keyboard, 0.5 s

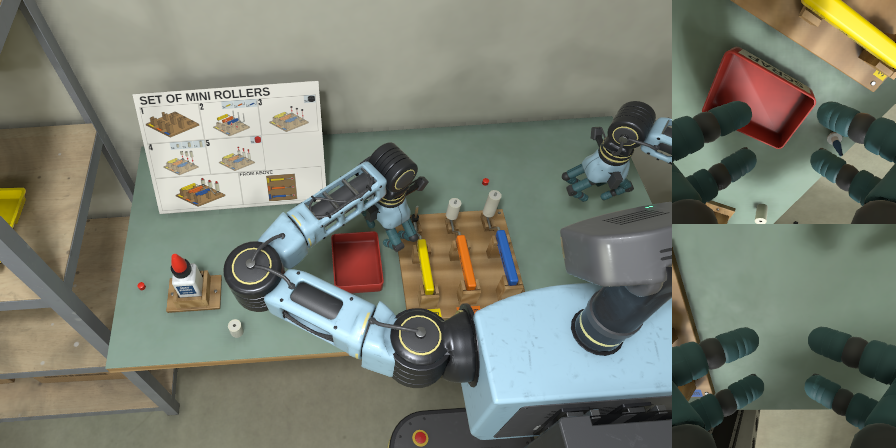R 532 1005 716, 0 100 0, 100 0 7, 28, tips 19 -22 109, 19 22 109, -19 22 109, -19 -22 109. L 82 994 618, 0 100 1, 55 1 -83, 38, tips 19 27 112, 19 -27 111, -19 -27 111, -19 26 111. Base. Camera 1992, -2 84 54, 100 2 0

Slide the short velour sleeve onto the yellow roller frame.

L> a117 f6 s55 x1
